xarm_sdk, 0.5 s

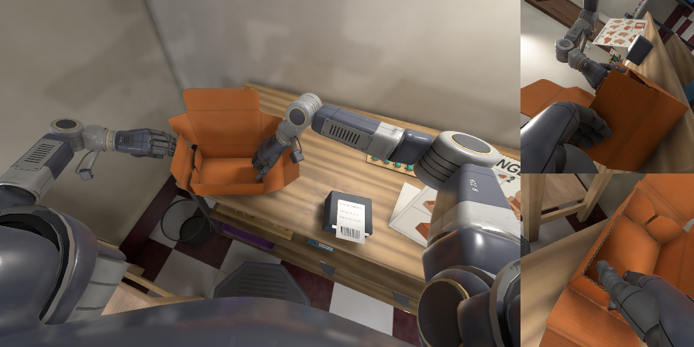R 460 -10 69, 3 -29 -96, -6 95 -29, 0, tips 64 96 80, 23 81 105, 5 84 111, -13 78 106, -31 68 91. L 453 348 102, 34 -44 -83, 7 89 -44, 57, tips 15 -11 124, 21 -82 125, 4 -83 125, -12 -84 122, -28 -85 109. Base. Head 6 59. Camera 99 8 632, 51 5 -86, 10 -99 0
right.set_servo_cartesian([459.6, -9.7, 69.4, -163.1, 0.5, -176.2])
right.set_gripper_position(0)
right.move_thumb(64.1, 95.7, 79.8)
right.move_index(22.7, 80.5, 105.3)
right.move_middle(4.5, 84.4, 111.0)
right.move_ring(-13.0, 78.0, 106.2)
right.move_little(-31.5, 68.2, 91.0)
left.set_servo_cartesian([452.7, 348.1, 102.3, -152.0, 19.9, -174.5])
left.set_gripper_position(501)
left.move_thumb(15.3, -11.1, 124.2)
left.move_index(20.6, -82.5, 125.3)
left.move_middle(3.8, -82.9, 125.3)
left.move_ring(-12.4, -83.9, 121.9)
left.move_little(-27.8, -85.1, 108.8)
base.move(0.0, 0.0, 0.0)
head.move(5.7, 59.1)

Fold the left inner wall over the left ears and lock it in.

right.set_servo_cartesian([459.1, -11.4, 64.4, -161.9, 0.1, -176.3])
right.move_thumb(64.8, 96.3, 79.1)
right.move_index(23.7, 82.2, 105.4)
right.move_middle(4.5, 85.0, 111.6)
right.move_ring(-14.3, 80.4, 106.8)
right.move_little(-31.5, 68.1, 91.0)
left.set_servo_cartesian([459.5, 275.1, 104.3, -156.7, 19.7, -174.4])
left.set_gripper_position(506)
left.move_thumb(15.4, -10.7, 124.2)
left.move_index(20.6, -82.7, 125.3)
left.move_ring(-12.5, -83.7, 121.9)
left.move_little(-27.8, -85.2, 108.8)
base.move(0.0, 0.1, 0.0)
